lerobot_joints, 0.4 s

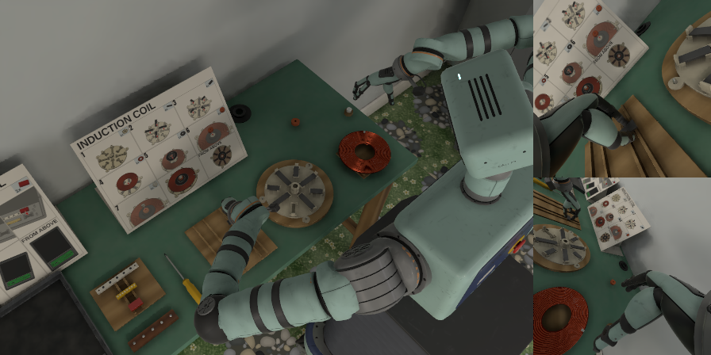R joints 67 90 -70 129 -124 48 -161, 433 -238 966, 0 0 -100, 82 57 0, 81, tips 13 -10 103, 20 89 104, 5 90 105. L joints 39 59 -60 110 41 -69 89, 473 234 783, 0 0 -100, -100 1 0, 4, tips 13 -28 105, 13 -52 105, 6 -37 58. Torso joints 259. Base. Camera -51 561 1960, 41 -35 -84, -65 -76 0
{"right_j1.pos": 66.7, "right_j2.pos": 89.5, "right_j3.pos": -69.7, "right_j4.pos": 128.7, "right_j5.pos": -123.5, "right_j6.pos": 48.3, "right_j7.pos": -161.3, "right_grip.pos": 100, "right_thumb_x.pos": 12.7, "right_thumb_y.pos": -10.4, "right_thumb_z.pos": 103.3, "right_index_x.pos": 19.9, "right_index_y.pos": 88.9, "right_index_z.pos": 104.3, "right_middle_x.pos": 5.4, "right_middle_y.pos": 89.6, "right_middle_z.pos": 105.3, "left_j1.pos": 38.9, "left_j2.pos": 58.8, "left_j3.pos": -59.8, "left_j4.pos": 109.6, "left_j5.pos": 41.3, "left_j6.pos": -69.4, "left_j7.pos": 89.4, "left_grip.pos": 5, "left_thumb_x.pos": 12.6, "left_thumb_y.pos": -27.6, "left_thumb_z.pos": 104.5, "left_index_x.pos": 13.4, "left_index_y.pos": -51.7, "left_index_z.pos": 105.4, "left_middle_x.pos": 5.6, "left_middle_y.pos": -36.7, "left_middle_z.pos": 57.7, "t1.pos": 258.6, "forward.pos": 0.0, "left.pos": 0.0, "turn_left.pos": 0.0}

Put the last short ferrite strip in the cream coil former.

{"right_j1.pos": 66.8, "right_j2.pos": 89.6, "right_j3.pos": -69.7, "right_j4.pos": 128.7, "right_j5.pos": -123.4, "right_j6.pos": 48.4, "right_j7.pos": -161.3, "right_grip.pos": 100, "right_thumb_x.pos": 12.6, "right_thumb_y.pos": -10.3, "right_thumb_z.pos": 103.3, "right_index_x.pos": 19.9, "right_index_y.pos": 89.0, "right_index_z.pos": 104.3, "right_middle_x.pos": 4.9, "right_middle_y.pos": 89.6, "right_middle_z.pos": 105.3, "left_j1.pos": 25.3, "left_j2.pos": 49.2, "left_j3.pos": -39.3, "left_j4.pos": 109.9, "left_j5.pos": 41.9, "left_j6.pos": -77.4, "left_j7.pos": 75.5, "left_grip.pos": 0, "left_thumb_x.pos": 12.6, "left_thumb_y.pos": -30.9, "left_thumb_z.pos": 103.5, "left_index_x.pos": 13.4, "left_index_y.pos": -47.8, "left_index_z.pos": 104.4, "left_middle_x.pos": 5.5, "left_middle_y.pos": -36.6, "left_middle_z.pos": 58.3, "t1.pos": 257.8, "forward.pos": 0.1, "left.pos": 0.2, "turn_left.pos": 0.0}
